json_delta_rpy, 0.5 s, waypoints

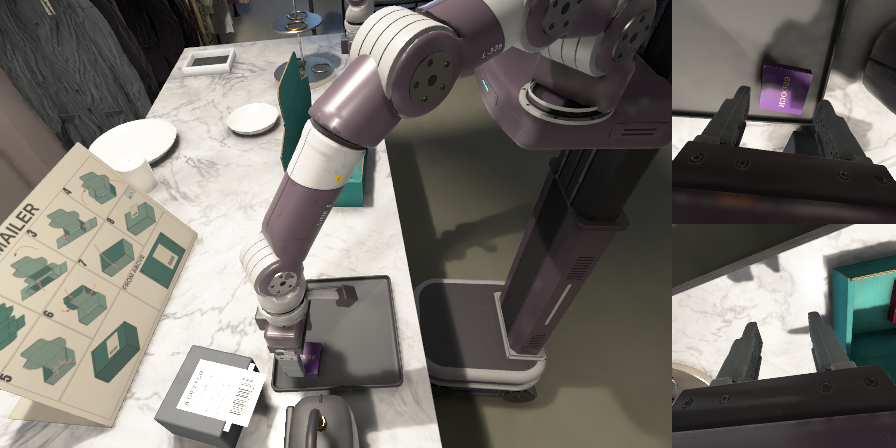R 399 -228 159, 1 -1 -100, 2 100 -1, 51. L 466 477 60, 0 0 -100, -1 100 0, 69. Base. Camera 325 761 663, 13 -68 -73, -99 -10 -8

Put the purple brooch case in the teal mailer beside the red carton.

{"right": {"position": {"x": -0.2, "y": 0.0, "z": 0.0}}, "left": {"position": {"x": -0.2, "y": -0.6, "z": -38.5}, "rotation": {"roll": 0.2, "pitch": -0.2, "yaw": 0.0}}}
